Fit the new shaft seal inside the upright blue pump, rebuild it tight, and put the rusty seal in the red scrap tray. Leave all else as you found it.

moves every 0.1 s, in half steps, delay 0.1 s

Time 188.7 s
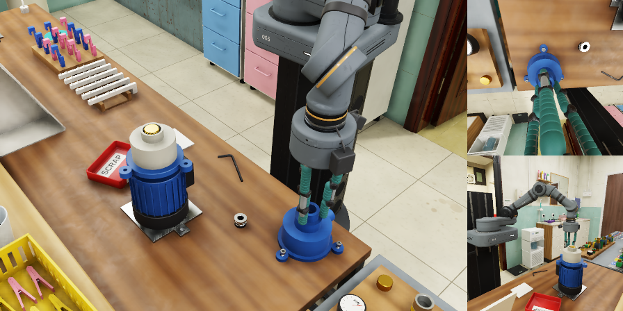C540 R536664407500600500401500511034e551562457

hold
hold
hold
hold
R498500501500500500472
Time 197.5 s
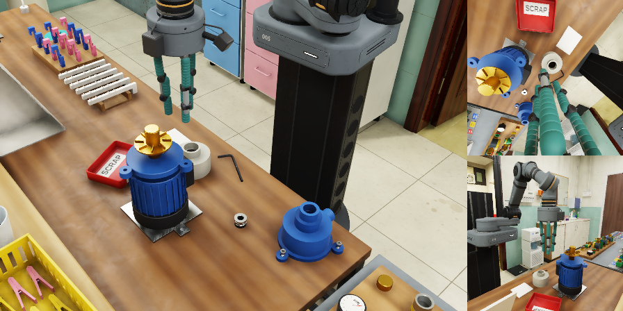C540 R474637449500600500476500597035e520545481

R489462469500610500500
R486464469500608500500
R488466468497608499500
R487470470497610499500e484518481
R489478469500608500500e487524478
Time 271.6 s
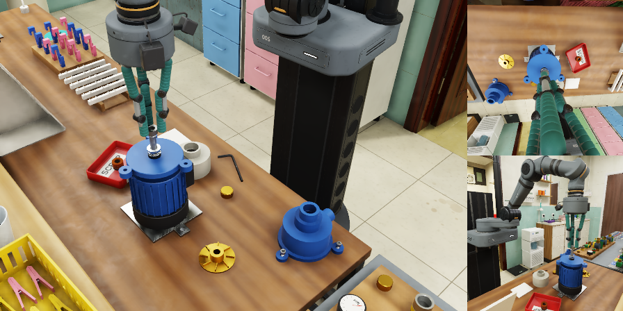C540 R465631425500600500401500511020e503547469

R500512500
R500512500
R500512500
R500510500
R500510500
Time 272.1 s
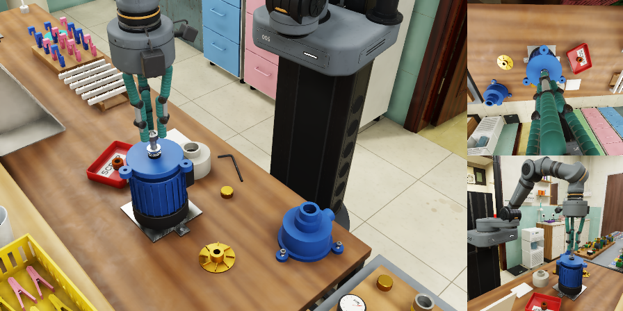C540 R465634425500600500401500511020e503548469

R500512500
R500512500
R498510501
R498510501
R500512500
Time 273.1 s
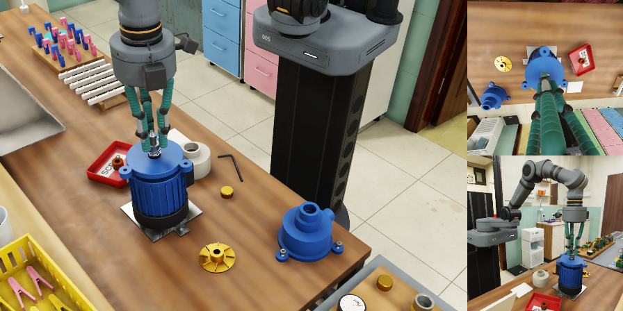C540 R465639425500600500401500511020e502549468

hold
hold
hold
hold
hold
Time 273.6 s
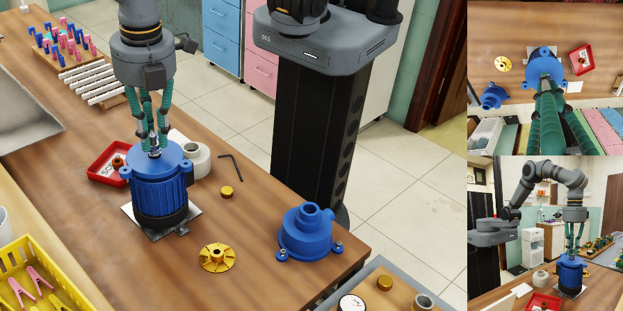C540 R465639425500600500401500511020e502549468

R500500500500500500514
hold
hold
hold
hold
hold
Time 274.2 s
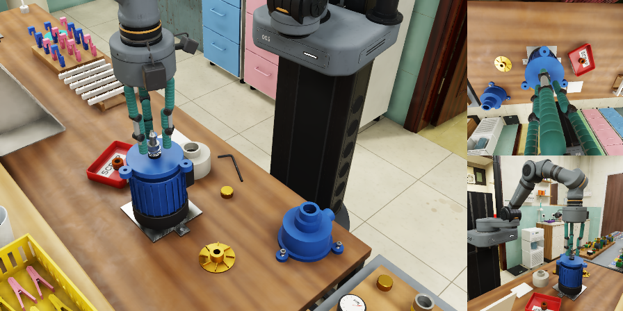C540 R465639425500600500401500511034e502549468

R500492500500500500481
R500466500
R506444494500500500505
R522444478
R542464457
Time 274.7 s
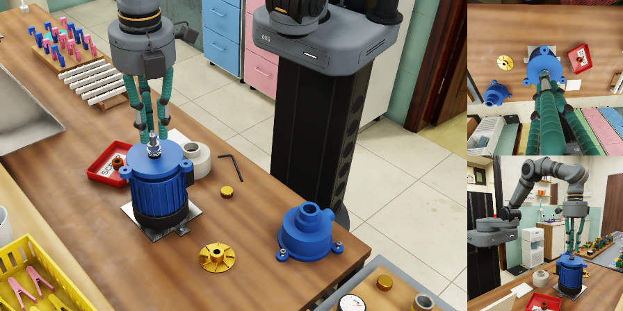C540 R466631424500600500401500511026e504547469

R558502440
R565538433
R561562438
R553576448
R547584454
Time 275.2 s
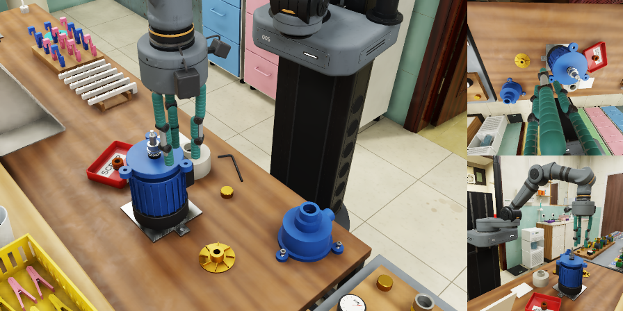C540 R481637408500600501401500511038e510554457

R542588457
R540592458
R536594462
R528590469
R520580479
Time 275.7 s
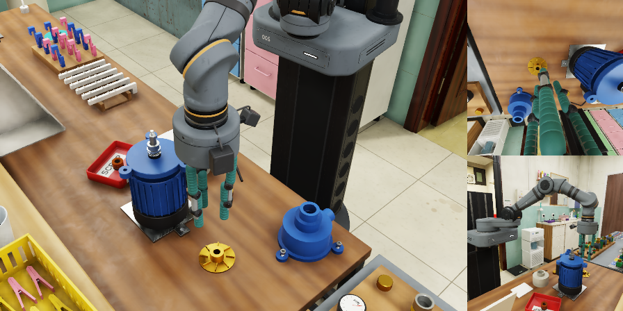C540 R492662398500600501401500511038e514567446

R508562490
R501542497
R498526501
R500514500
hold
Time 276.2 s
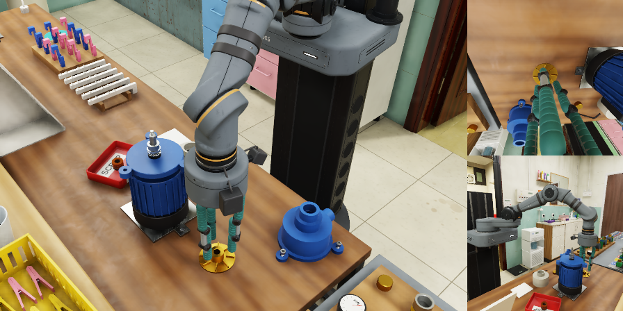C540 R494675396500600500401500511038e514573443

hold
hold
R499508503
R499516503e503512498
R501516502
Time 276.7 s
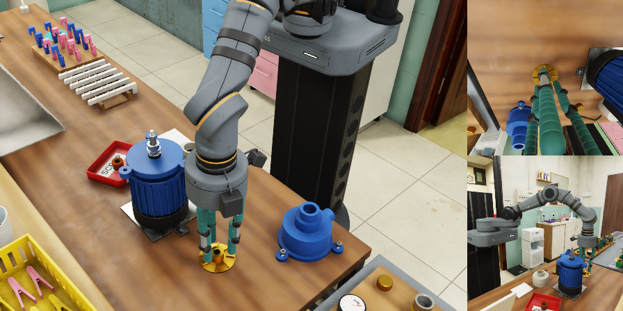C540 R494677396500600500401500511038e514574443

R501514502
R498508501
hold
hold
R502500499500500500480
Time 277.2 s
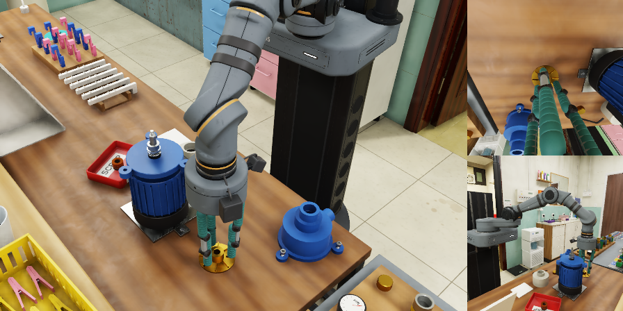C540 R494679396500600500401500511038e515575442

hold
R500500500
hold
hold
hold
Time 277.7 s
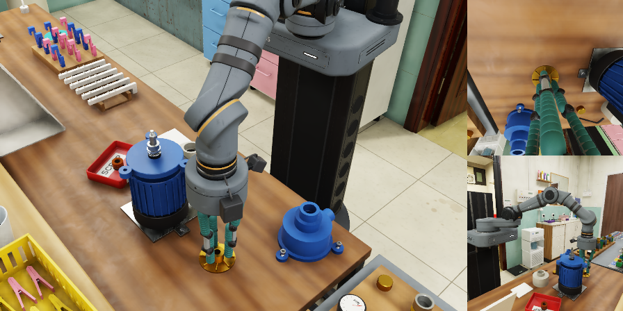C540 R494679396500600500401500511025e515575442

hold
hold
hold
hold
R498472501
R497442502
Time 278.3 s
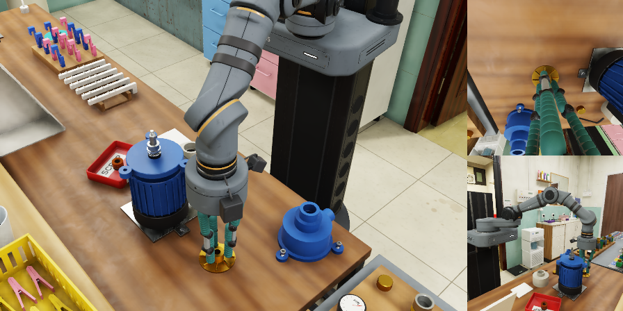C540 R494677396500600500401500511024e515573443

R492424510
R487420517
R478414522
R470408527
R468408533
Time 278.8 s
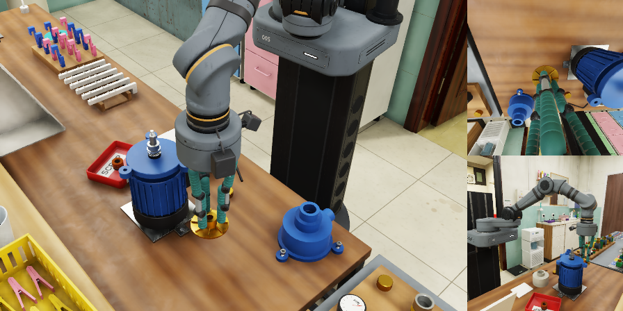C540 R489654401499600500401499511024e514560451

R467410534
R464412538
R459416541
R450422548
R446434553
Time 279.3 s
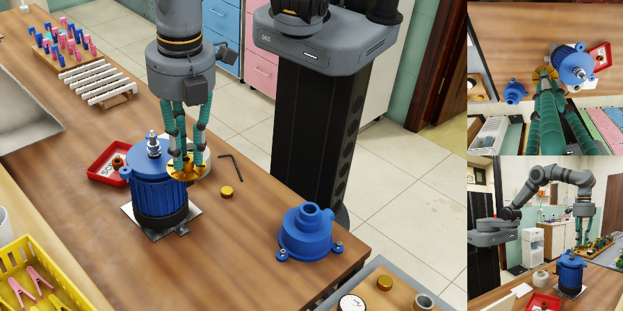C540 R478631411500600499401500511024e509550462

R441456558
R443478557
R454494544
R471502529
R486508515
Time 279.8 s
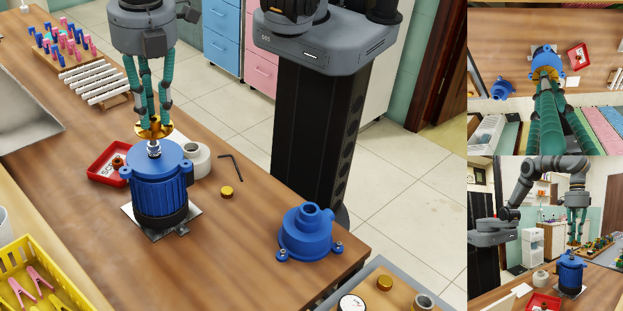C540 R465625424500600500401500511024e502546470

R494508506
R497504502
hold
hold
hold
R500500500
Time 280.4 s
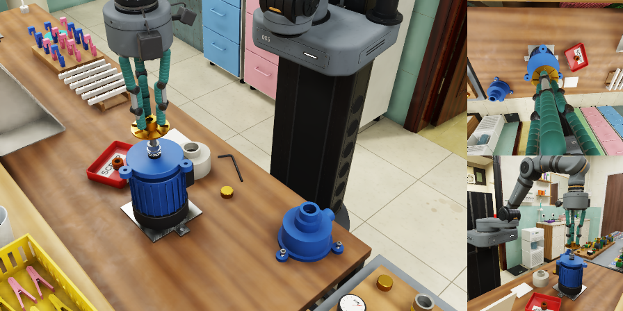C540 R465626425500600500401500511024e501546471

R501506502e506504494
R501510502
R504510500
R502510499
R500510500
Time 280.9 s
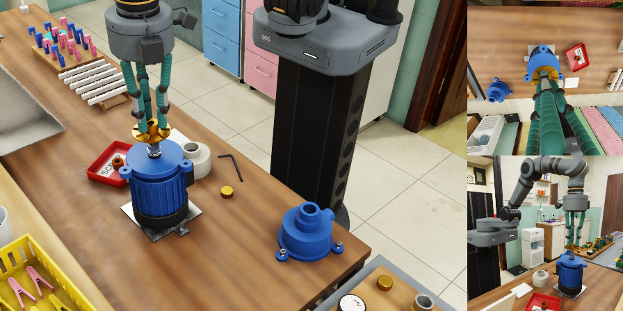C540 R465629425500600500401500511024e503547470

R500510500
R500510500
R501510502
R501510502
R500510500
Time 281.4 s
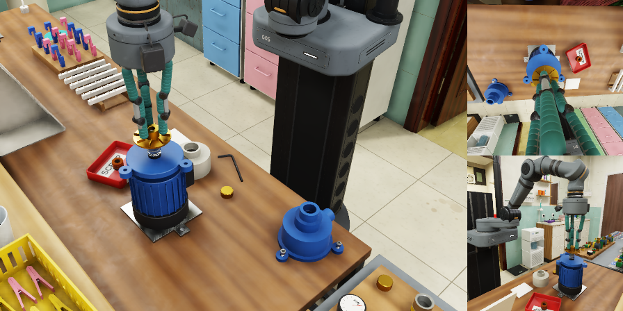C540 R465632425500600500401500511024e503547470

R500510500
R500510500
R500510500
R500510500
R500510500
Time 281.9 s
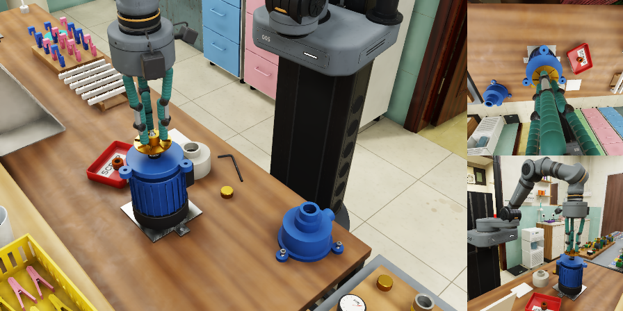C540 R465635425500600500401500511024e502548469

R500498500
hold
hold
hold
hold
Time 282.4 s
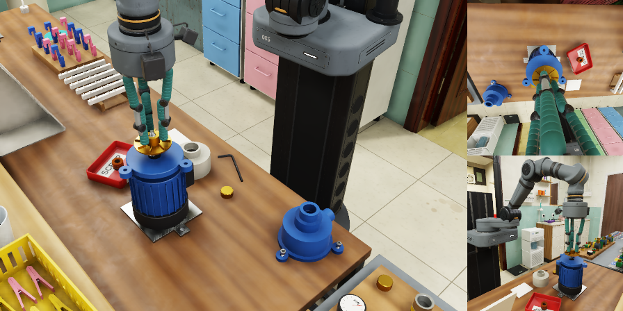C540 R465635425500600500401500511024e502548469

R500500500
R500500500500500500514
hold
hold
hold
hold
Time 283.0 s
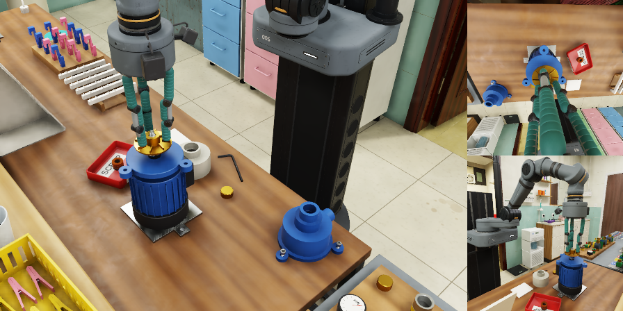C540 R465635425500600500401500511038e502548469

hold
R501498502500500500480
R504474502
R509450504500500500497
R533452513
R563472523
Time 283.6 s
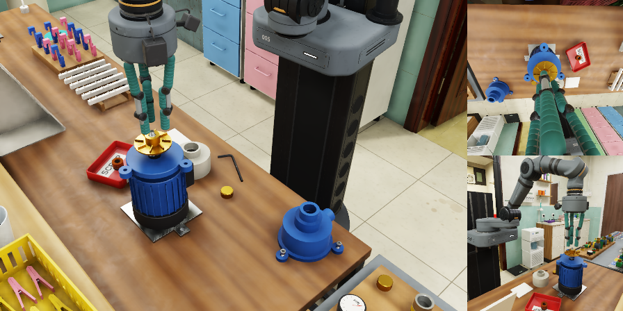C540 R468627427500600500401500511018e506544472

R583506530
R584538532
R576562530
R564576525
R557586522
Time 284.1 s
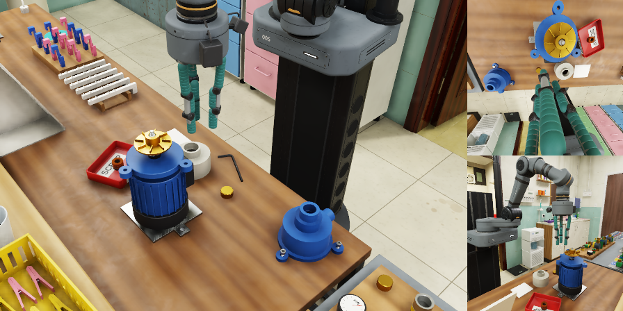C540 R489638434500600500401500511035e521538477

R551592519
R536596514
R521600508
R509594504
R504586502
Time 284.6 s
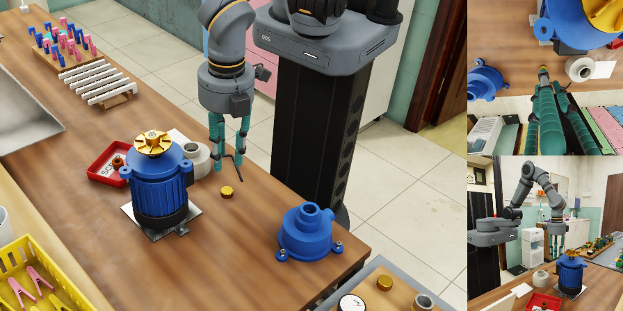C540 R498665438500600500401500511035e519545468

R501566502
R500546500
R499526498
R500514500
R500506500
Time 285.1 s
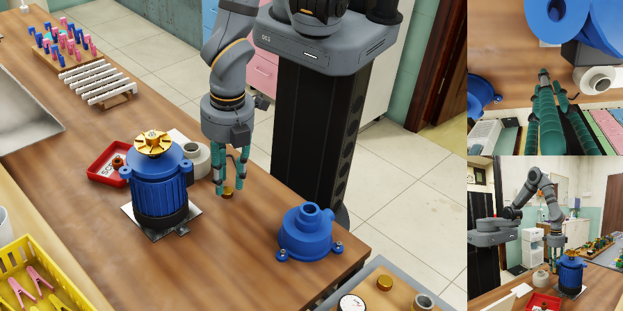C540 R498677438500600500401500511035e515552462

hold
hold
R500508500
R501514502
R501516502e502514496
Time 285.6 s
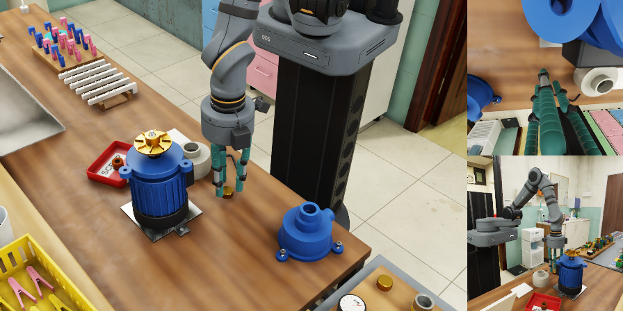C540 R498679438500600500401500511035e515553461

R501514502
R502508499
hold
hold
R500500500500498500483
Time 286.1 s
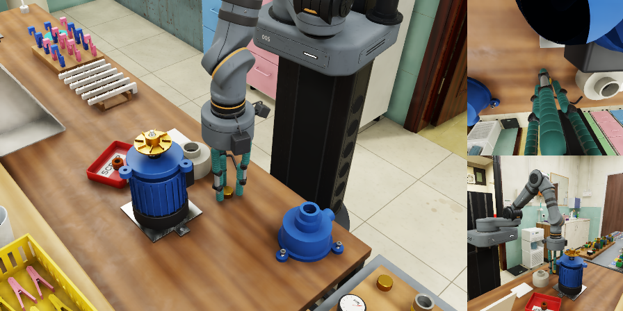C540 R498681438500600500401500511035e515555461

hold
R500500500
hold
hold
hold
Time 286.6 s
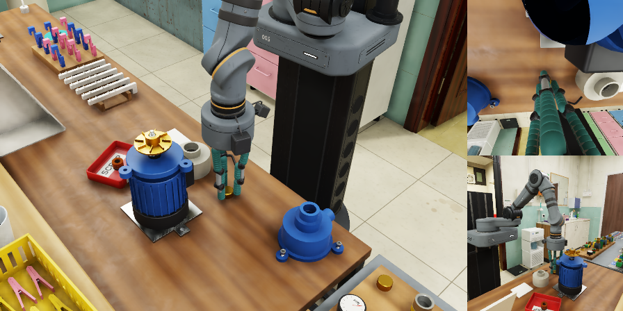C540 R498681438500600500401500510025e515555461

hold
R500500500500500500504
hold
hold
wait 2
R500472500
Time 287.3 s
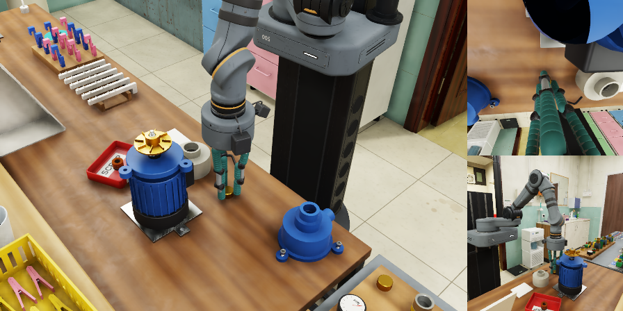C540 R498681438500600500401500510025e515555461

R500444500
R501434502
R497434499502496499500
R491426496502486499500
R483420494502474499500
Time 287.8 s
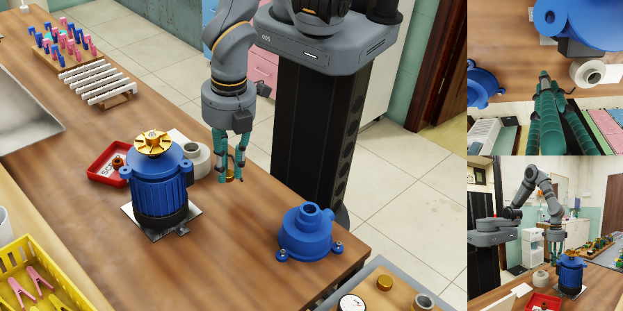C540 R498665438500600500400500508025e520544469

R476412491500462500500
R469410486500450500500
R457412482502434499500
R448416480502420499500
R443420478500410500500
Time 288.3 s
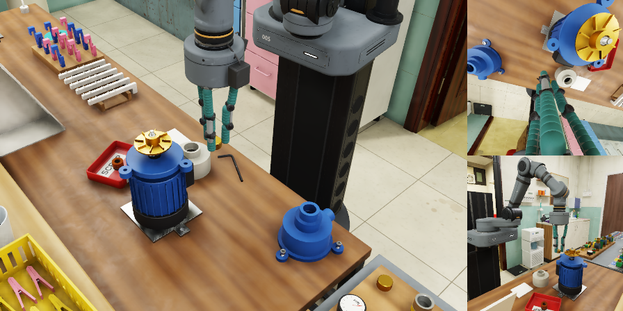C540 R489641434500600500408500461025e518538477

R440424477500404500500
R436438475500402500500
R436458475500402500500
R439480476500404500500
R446496479498416501500
